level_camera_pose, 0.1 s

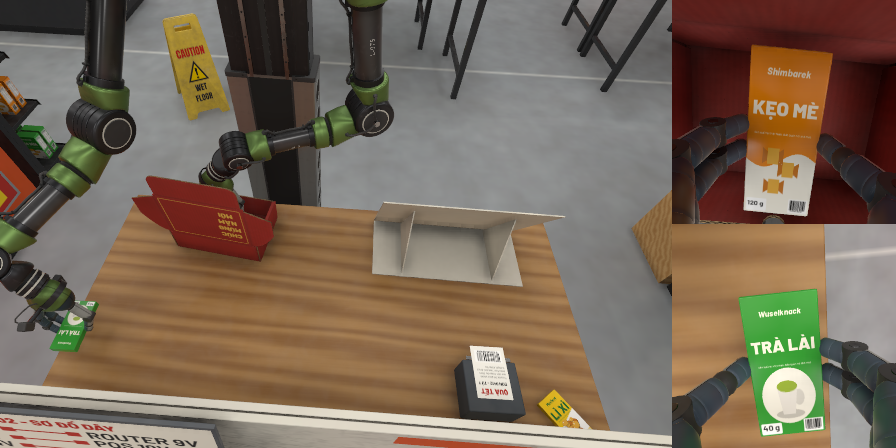R -595 880 362, -2 99 -14, -100 -1 6, 52, tips 0 -34 145, 12 35 147, -12 36 146. L -302 873 693, -2 99 -16, -98 1 20, 53, tips 0 34 145, 12 -36 147, -12 -36 147. Base. Camera 955, 2 80 61, 100 -2 0
R351720340498599486400499506052t500500500i500500500m500500500 L424718423498599484402501520053t500500500i500500500m500500500 B500500500

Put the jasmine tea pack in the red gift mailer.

R351720340498599486400499506037t500513497i500485497m500492499 L425730423498599484402501520038t500488497i500512498m500511499
